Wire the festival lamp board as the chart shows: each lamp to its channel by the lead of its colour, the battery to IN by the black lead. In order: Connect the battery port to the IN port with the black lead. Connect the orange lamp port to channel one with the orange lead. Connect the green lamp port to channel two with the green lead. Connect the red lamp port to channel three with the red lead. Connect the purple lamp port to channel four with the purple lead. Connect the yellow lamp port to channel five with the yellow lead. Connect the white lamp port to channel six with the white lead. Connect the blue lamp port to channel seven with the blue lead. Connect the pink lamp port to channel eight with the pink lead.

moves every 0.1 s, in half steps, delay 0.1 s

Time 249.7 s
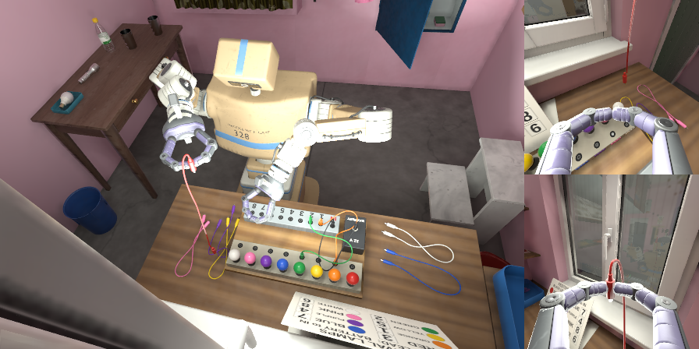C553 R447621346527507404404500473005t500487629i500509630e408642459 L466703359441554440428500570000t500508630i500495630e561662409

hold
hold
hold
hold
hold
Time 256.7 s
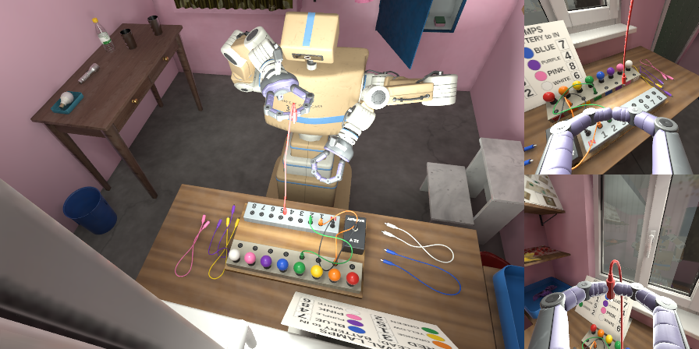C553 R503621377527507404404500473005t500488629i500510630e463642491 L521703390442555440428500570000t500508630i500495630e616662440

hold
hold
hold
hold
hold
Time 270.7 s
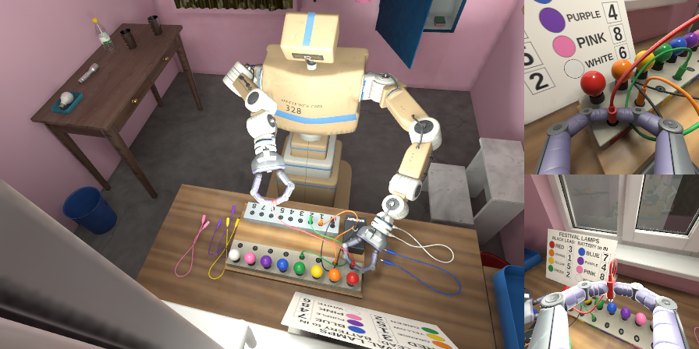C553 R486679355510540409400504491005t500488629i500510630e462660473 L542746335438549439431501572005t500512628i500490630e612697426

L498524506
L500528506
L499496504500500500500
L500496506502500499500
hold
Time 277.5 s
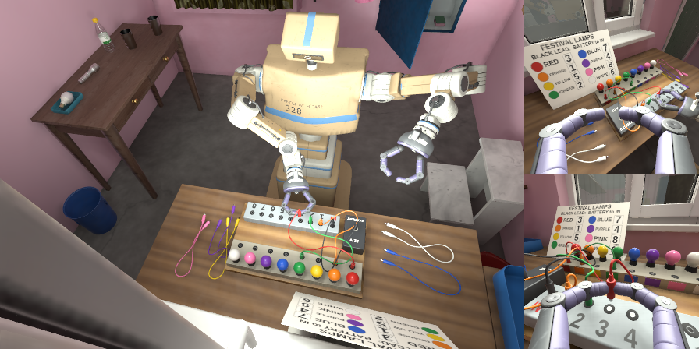C553 R505739380503512401400504497004t500488629i500510630e461687461 L571687376441554440429499570017t500517630i500484631e646668457

Rt500507496
hold
hold
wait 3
R498498499
hold
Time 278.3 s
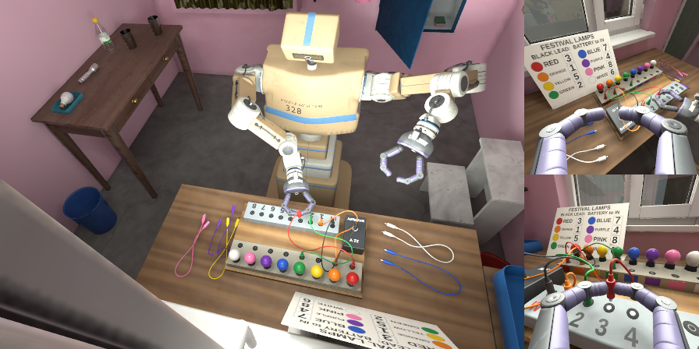C553 R505739380503511401400504498005t500488629i500510630e461688461 L571687376441554440429499570017t500517630i500484631e646668457

R499496502
hold
hold
R499498502
R499502502
R501506502e502510499
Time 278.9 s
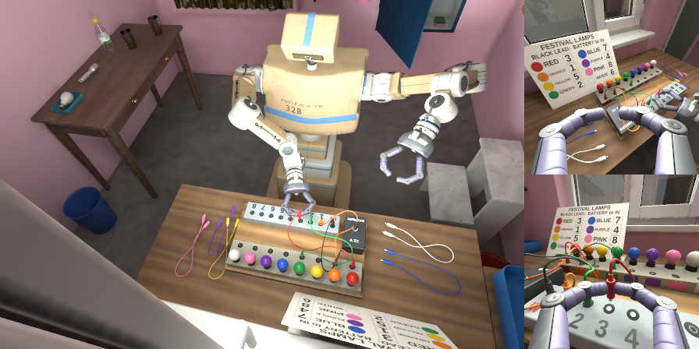C553 R505739379503511401400504498005t500488629i500510630e462687461 L571687376441554440429499570017t500517630i500484631e646668457

R502508501e497516497
R502508501e497516497
R501508502
R501508504
R499508502
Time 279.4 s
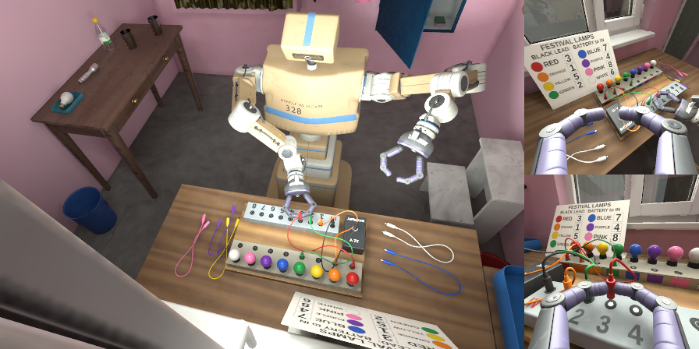C553 R506743379503511401400504498005t500488629i500510630e461691460 L571687376441554440429499570017t500517630i500484631e646668457

R499508502
R499508504
R499510504
R499512502t500509495i500484490
R499514502t500510493i500482487e501514498
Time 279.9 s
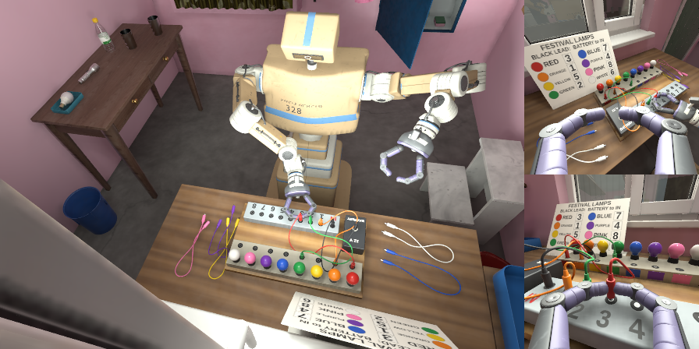C553 R506744379503511401400504498005t500488629i500510630e462692460 L571687376441554440429500570017t500517630i500484631e646668457

R497516503t500512492i500479485e495516497
R497520503t500514491i500477482e499516498
R499522504t500515490i500475480e505514497
R499518504t500516489i500474479
R499522504
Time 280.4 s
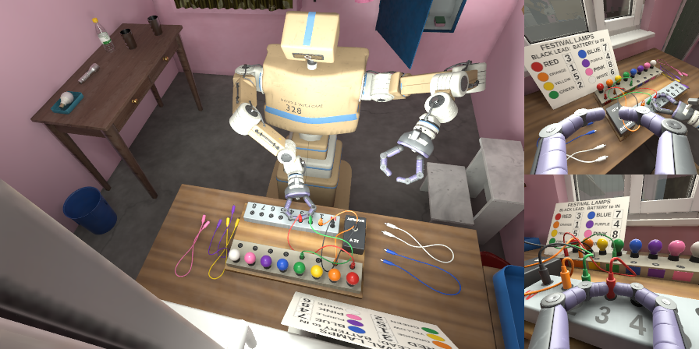C553 R505746379502510401400504498004t500488629i500509630e462694460 L571687376441554440429499570017t500517630i500484631e646668457

R499496504
R499496504
hold
hold
R499498504498500499500
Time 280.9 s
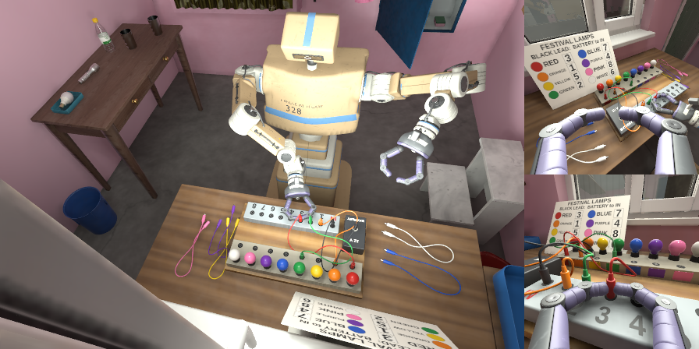C553 R506746379503511401400504498004t500488629i500509630e461694460 L571687376441554440429499570017t500517630i500484631e646668457

hold
R499500504500500500500
R499504504
R499506504
hold
hold
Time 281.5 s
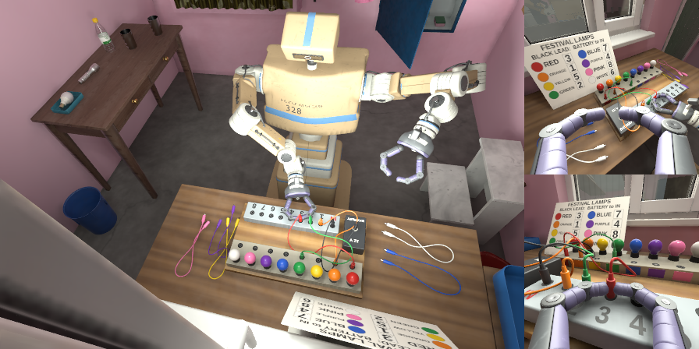C553 R506746379502510401400504498004t500488629i500509630e461694460 L571687376441554440429499570017t500517630i500484631e646668457

R499498502500500500500 L498498501
hold
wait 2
R499496504
hold
hold
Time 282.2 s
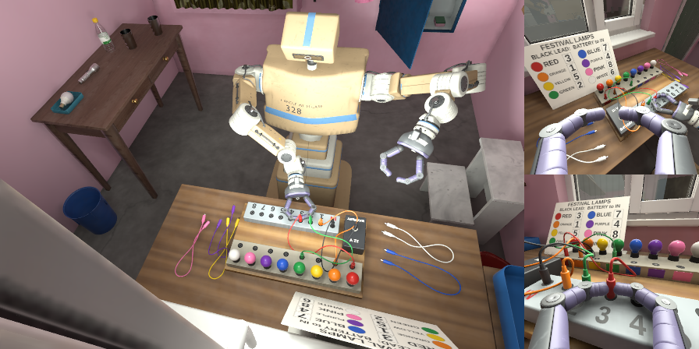C553 R506746379502511401400504498004t500489629i500509630e461694460 L571687376441554440429499570017t500517630i500484631e646668457

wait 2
Rt500509495i500485491
Rt500499500i500499500
Rt500498500i500502500
Rt500496500i500504500
Rt500496500i500504500
Ri500503500
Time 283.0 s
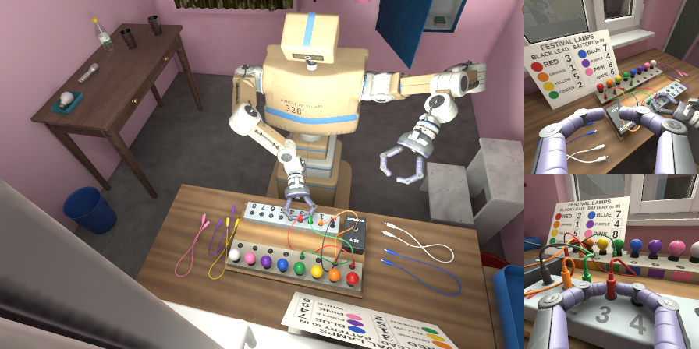C553 R506746379502511401400504498010t500485629i500512630e461694460 L571687376441554440429499570017t500517630i500484631e646668457

Rt500499500i500503500
hold
Rt500500501i500502500
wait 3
R499500504502500501500
R498502508504500501500
R497500518512500501500
